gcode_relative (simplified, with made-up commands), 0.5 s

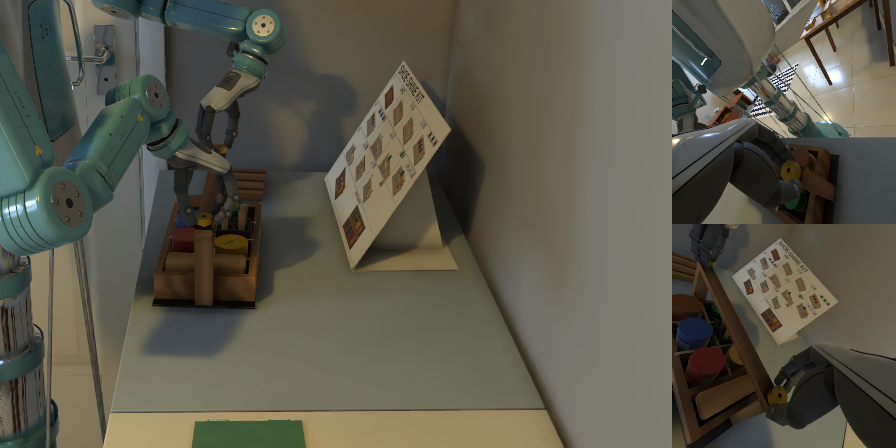R 329 14 160, 0 0 -100, 92 38 0, 25, tips 14 26 125, 24 67 125, 6 66 125. L 344 325 162, -1 1 -100, 68 73 0, 25, tips 15 -26 123, 24 -66 125, 7 -66 125. Base. Camera 389 -1411 800, 9 91 -41, 100 -8 5

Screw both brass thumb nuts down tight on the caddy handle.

T1 G91 G1 X-0.3 Y0.6 Z0.5 A-0.1 B0.0 C54.4 S26.3
T1 M100 (thumb) 0.0 -0.9 -1.0
T2 G91 G1 X0.0 Y0.5 Z-0.4 A-0.1 B-0.5 C54.9 S24.4
T2 M100 (thumb) -0.2 -1.2 0.3
T2 M100 (index) -0.9 -1.2 1.1
